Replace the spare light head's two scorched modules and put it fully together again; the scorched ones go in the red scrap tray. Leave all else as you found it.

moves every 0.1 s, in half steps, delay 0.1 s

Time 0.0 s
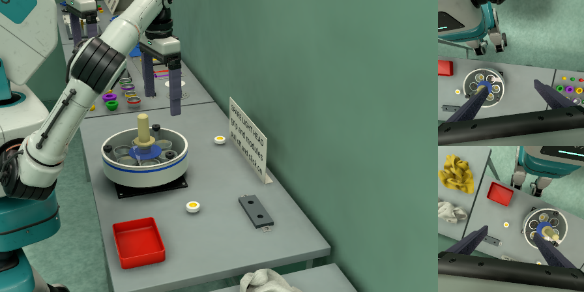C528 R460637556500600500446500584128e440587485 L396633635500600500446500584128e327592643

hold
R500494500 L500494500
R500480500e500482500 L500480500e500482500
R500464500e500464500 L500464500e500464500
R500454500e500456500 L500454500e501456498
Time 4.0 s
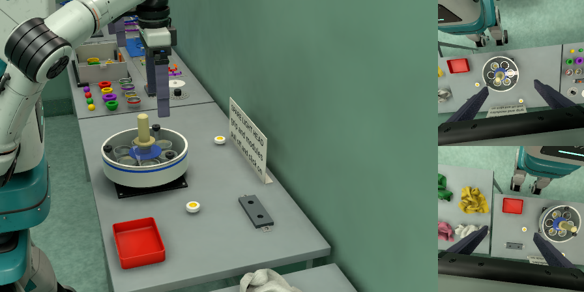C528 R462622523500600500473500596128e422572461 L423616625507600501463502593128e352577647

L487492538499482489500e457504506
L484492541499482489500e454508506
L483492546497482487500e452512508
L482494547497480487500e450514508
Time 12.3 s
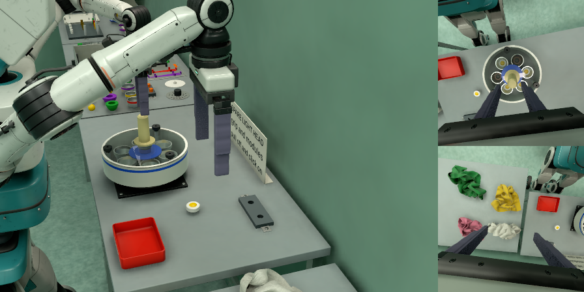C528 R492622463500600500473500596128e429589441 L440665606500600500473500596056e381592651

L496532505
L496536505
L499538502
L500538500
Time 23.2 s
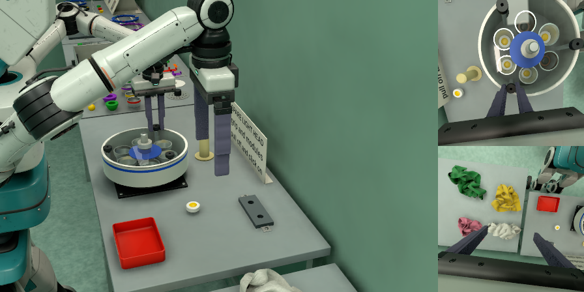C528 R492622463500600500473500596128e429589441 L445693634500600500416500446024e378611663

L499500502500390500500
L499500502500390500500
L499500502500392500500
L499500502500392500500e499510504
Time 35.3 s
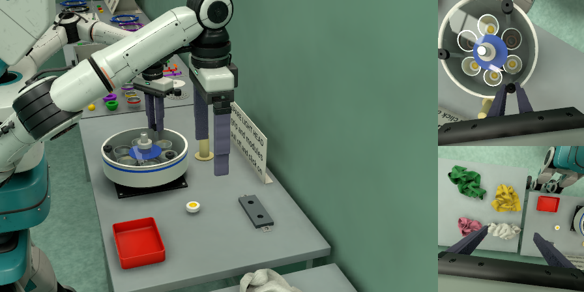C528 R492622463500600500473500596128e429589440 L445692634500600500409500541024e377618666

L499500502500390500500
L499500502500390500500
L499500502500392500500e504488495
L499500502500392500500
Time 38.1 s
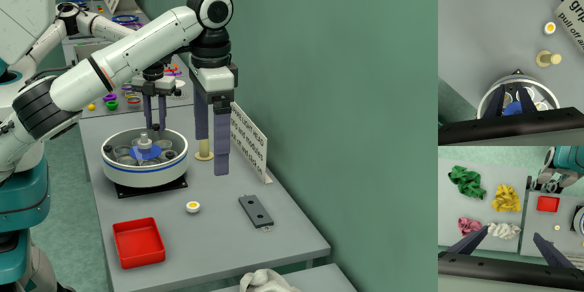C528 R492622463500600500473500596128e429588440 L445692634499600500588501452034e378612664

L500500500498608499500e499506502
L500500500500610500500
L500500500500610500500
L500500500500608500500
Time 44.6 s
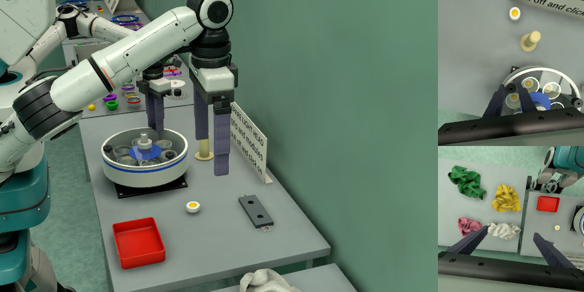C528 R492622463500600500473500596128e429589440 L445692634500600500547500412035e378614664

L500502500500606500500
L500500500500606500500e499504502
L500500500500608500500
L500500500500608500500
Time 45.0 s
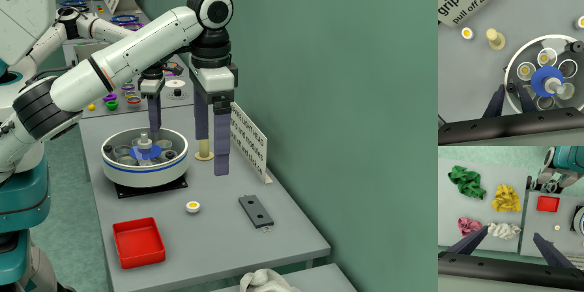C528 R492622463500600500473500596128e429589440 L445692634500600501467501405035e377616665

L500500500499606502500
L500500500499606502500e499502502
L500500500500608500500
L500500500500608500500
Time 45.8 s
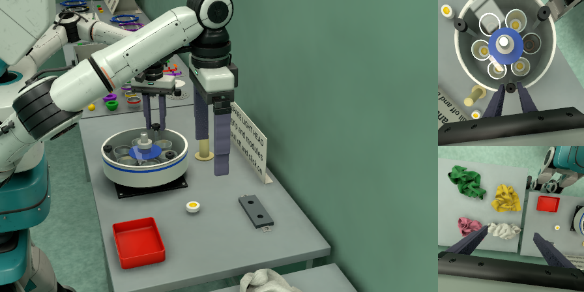C528 R492622463500600500473500596128e429589440 L445692634500600500408500539035e377619666

L500500500500606500500
L500500500500606500500e500502500
L500500500500604500483
L500500500500590500500
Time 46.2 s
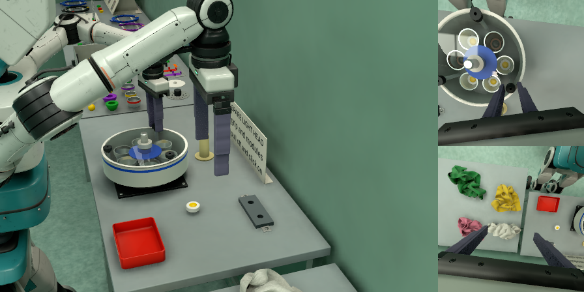C528 R492622463500600500473500596128e429589440 L445692634500600500464500593035e377620666

L500502500500568500500
L500500500500538500500
hold
hold
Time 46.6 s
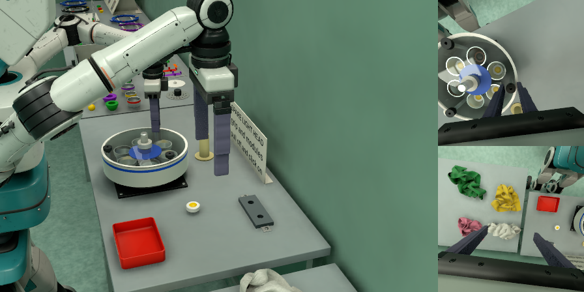C528 R492622463500600500473500596128e429589440 L445692634500600499496501600035e377621666

hold
hold
hold
hold
L500500500502474501500
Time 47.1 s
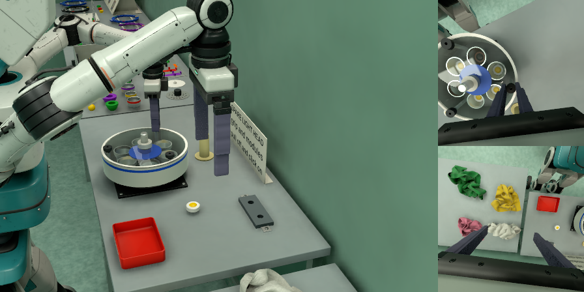C528 R492622463500600500473500596128e429589440 L445692634500600499496501600025e377621666

L500500500502444501490e503490497
L500500500500418500500
L500500500500402500500
L500500500500396500500
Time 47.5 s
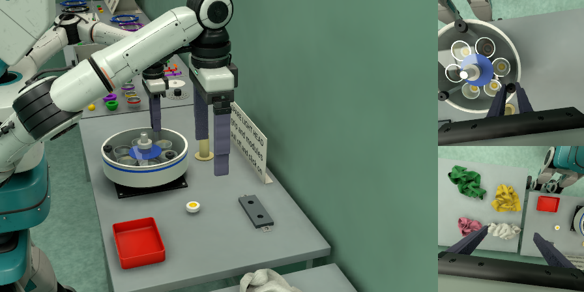C528 R492622463500600500473500596128e429589440 L445692634500600500450500587024e377620666

L500500500500394500500e498490499
L500500500500394500500
L500500500500394500500
L499500502500394500500e498492499
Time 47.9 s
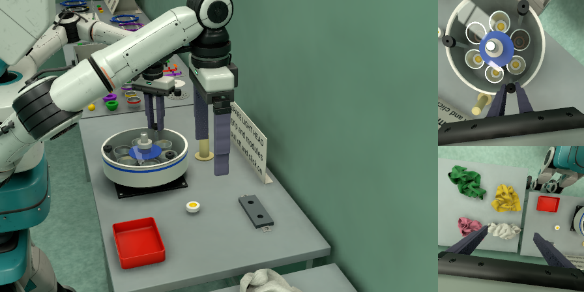C528 R492622463500600500473500596128e429589440 L445692634500600500403500524024e377619666

L499500502500394500500
L499500502500394500500
L500500500500394500500e504490495
L500500500500394500500
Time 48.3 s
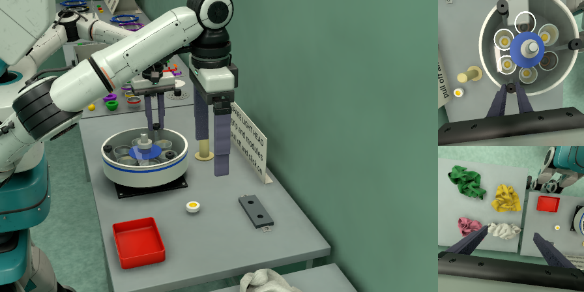C528 R492622463500600500473500596128e429589440 L445692634501600500415500447024e377617665

L499500502500394500500
L499500502500394500500
L499500502500394500500e501486496
L499500502500394500500
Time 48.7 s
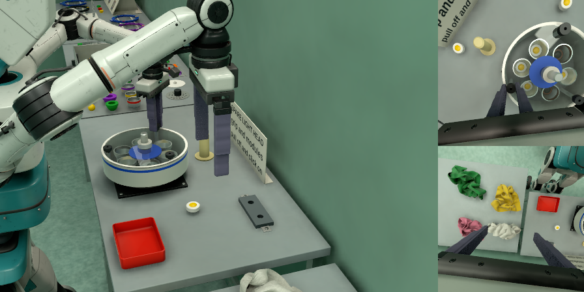C528 R492622463500600500473500596128e429589440 L445692634500600500480500402024e377615665

L500500500500394500500
L500500500500392500500
L500500500500392500500
L499500502500394500500e501488496
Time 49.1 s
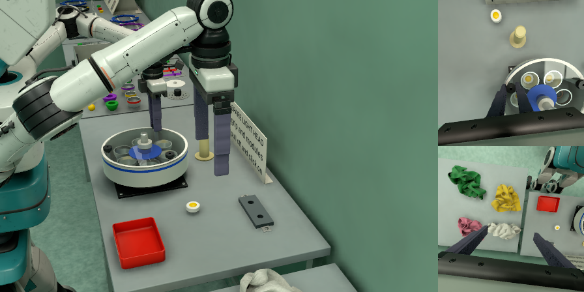C528 R492622463500600500473500596128e429589440 L445692634500600500558500418024e378614664

L499500502500394500500
L500498500500394500500
L500498500500394500500
L500496500500394500500e499484494
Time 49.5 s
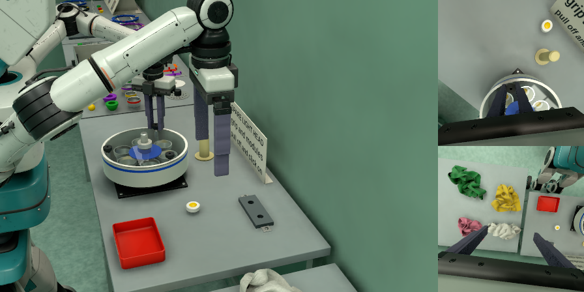C528 R492622463500600500473500596128e429589440 L445692634500600500599500485024e378612664

L500496500500398500500
L500496500500412500500
L500496500500432500500
L500498500500462500500
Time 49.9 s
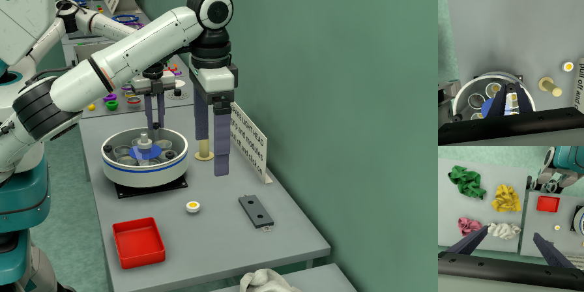C528 R492622463500600500473500596128e429589440 L445691634500600500584500554024e377609663

hold
hold
L499490502
L496480505500504500500
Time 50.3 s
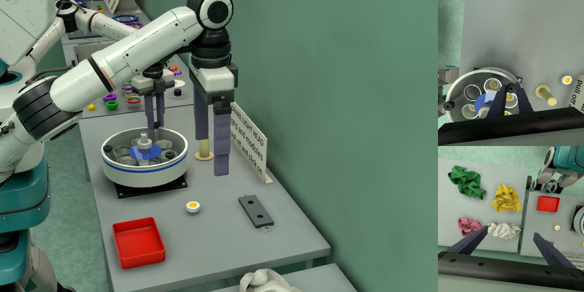C528 R492622463500600500473500596128e429589440 L445691634500600500578500562024e377609663

L481478520500520500500
L460484540500542500500
L443502557500568500500
L432518568500590500500
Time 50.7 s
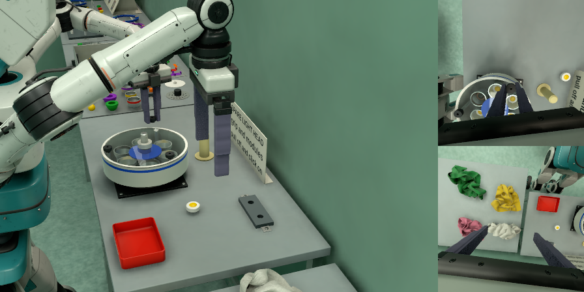C528 R492622463500600500473500596128e429589440 L439687640500600500590500543024e367612667

L429532571502602501500
L431540570502606501500
L433546567502606501500
L436548566502606501500
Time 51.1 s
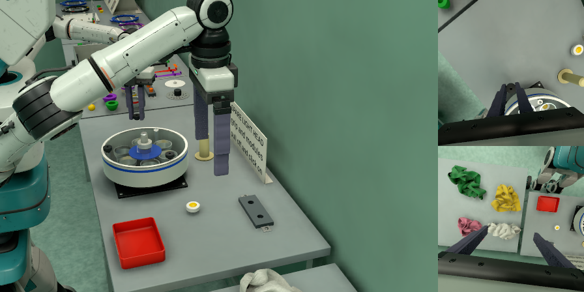C528 R492622463500600500473500596128e429589440 L424694656500600500595500468024e348625673

L436554566502608501500
L438556563500606500500
L446558554500594500500
L456558544502580501500
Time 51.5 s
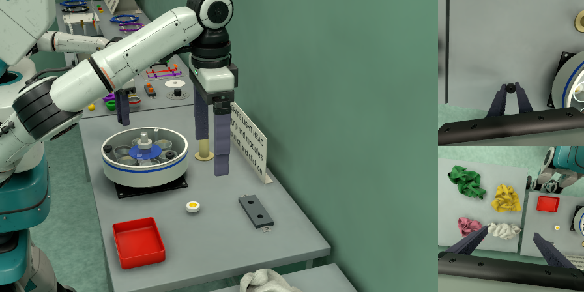C528 R492622463500600500473500596128e429589440 L410706670500600500543499410024e334635672

L473554527502554501500
L487546513500528500500
L496532505500512500500
L500518500500504500515
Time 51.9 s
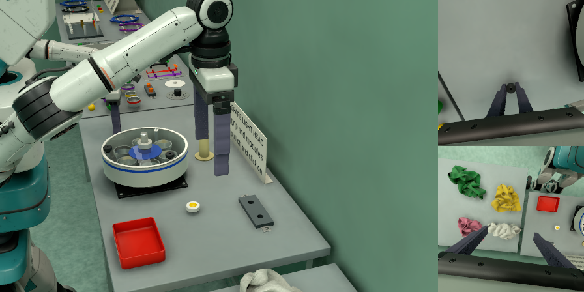C528 R492622463500600500473500596128e429589440 L405718675500600500510500400024e331637671

L501508498
hold
L500500500
hold
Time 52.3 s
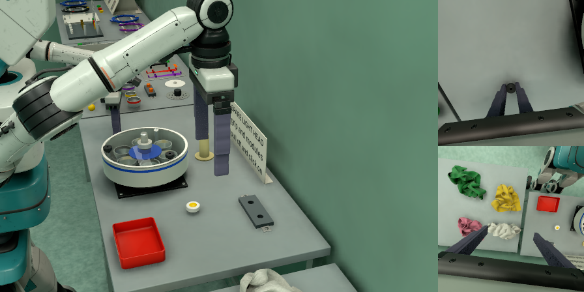C528 R492622463500600500473500596128e429589440 L405719675500600500509500400028e332637671

hold
hold
hold
L500492500
L500480500
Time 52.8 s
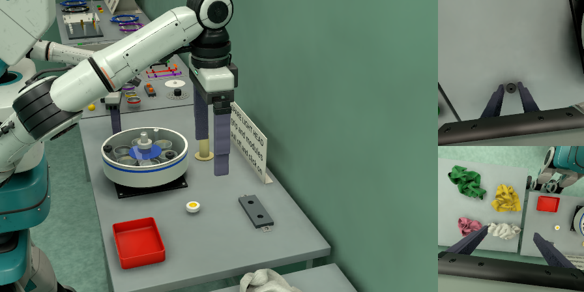C528 R492622463500600500473500596128e429589440 L405719675500600500509500400039e332637671

L504462498500504500500
L511446493500514500500
L528436481500534500500
L549432468500556500500
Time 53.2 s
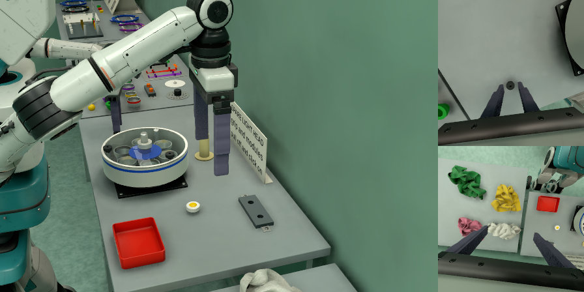C528 R492622463500600500473500596128e429589440 L408708673500600500496500400039e333635672

L564438456500578500500
L570446449500592500500
L572456440500596500500
L571462434500596500500
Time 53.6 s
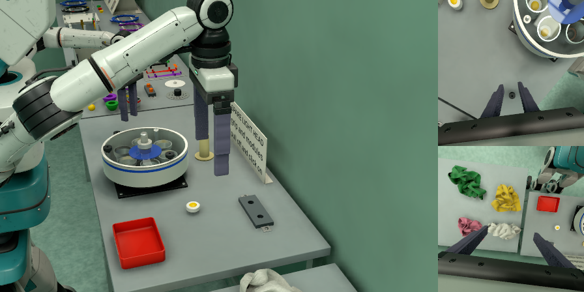C528 R492622463500600500473500596128e429589440 L423695662500600500435500424039e348627673

L571468431500596500500
L569470427500598500500e582464484
L565474424498598499500e579466479
L561476418498596499500e577472475
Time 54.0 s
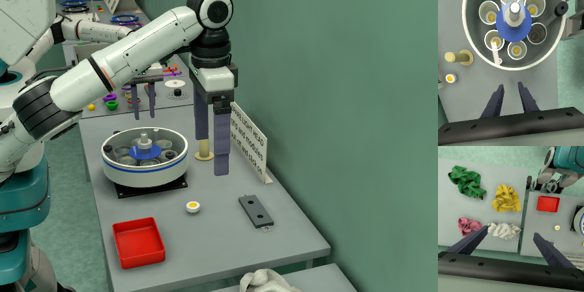C528 R492622463500600500473500596128e429589440 L438689646500600500401500488039e367620669

L556480414500596500500e577482472
L552484413500598500500e572482468
L547486410498598499500
L544486407498596499500
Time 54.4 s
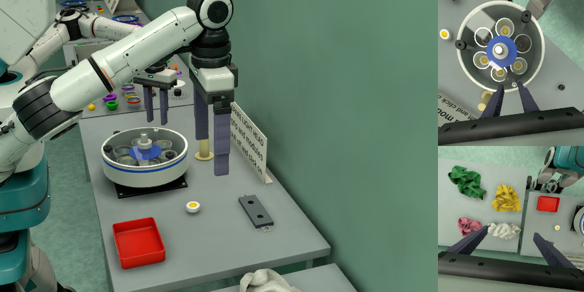C528 R492622463500600500473500596128e429589440 L450685626500600500419500559039e383616662

L538490405500596500500
L532494403500598500500
L528498402498598499500e560496451
L524500404498596499500e557498449
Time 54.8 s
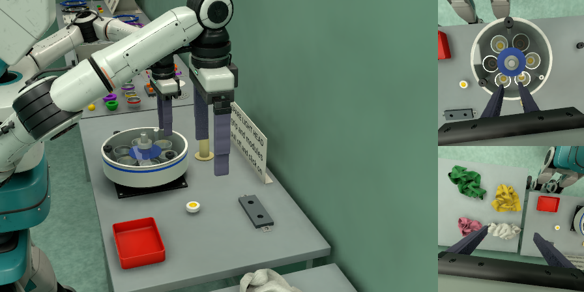C528 R492622463500600500473500596128e429589440 L457683605500600500480500598039e398615651

L518502417500590500500e548502454
L512508435500580500500e535504464
L507508457498558499500
L503508477498536499500
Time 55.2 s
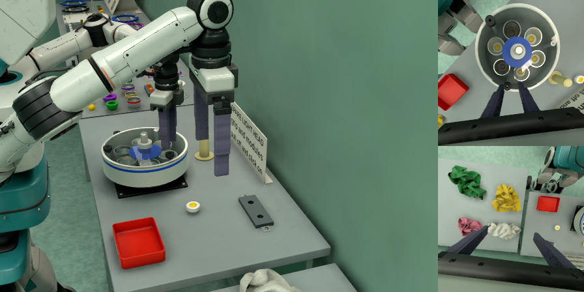C528 R492622463500600500473500596128e429589440 L460684590500600500538500592039e407615643

L502506491498518499500
L501504496
L500502497500500500500
hold
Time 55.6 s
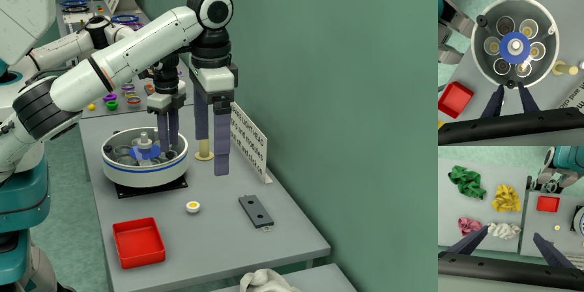C528 R492622463500600500473500596128e429589440 L460685588500600500546500589039e407616642

hold
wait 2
L502508501
L502518501500498500500
L502528501
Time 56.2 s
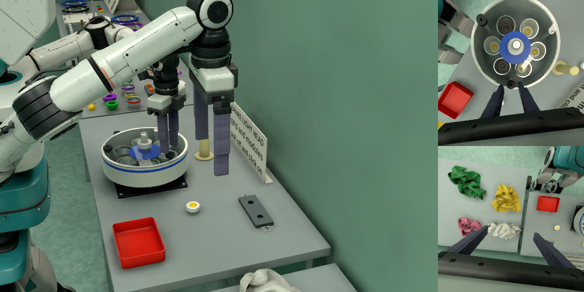C528 R492622463500600500473500596128e429589440 L460687588500600500545500589039e408617642

L500532500
L497526500
L500514500
L500506500
